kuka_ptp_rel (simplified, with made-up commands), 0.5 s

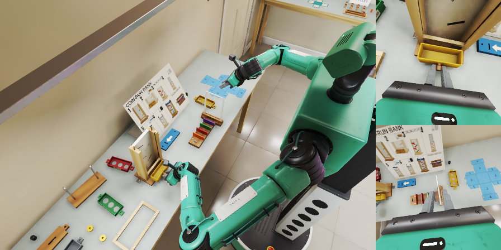R joints 61 41 -63 134 -141 103 74, 527 -152 1091, 62 0 -78, 0 -100 0, 22. L joints 54 61 -93 109 14 -49 -97, 578 332 823, 65 1 -76, 2 -100 1, 15. Torso joints 717. Base. Camera 178 753 1936, 33 -53 -78, -85 -53 -1

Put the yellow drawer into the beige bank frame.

L: PTP_REL {A1 0.09, A2 -1.53, A3 -0.08, A4 -2.77, A5 0.54, A6 1.55, A7 -0.85}
L: GRIP(9.6)
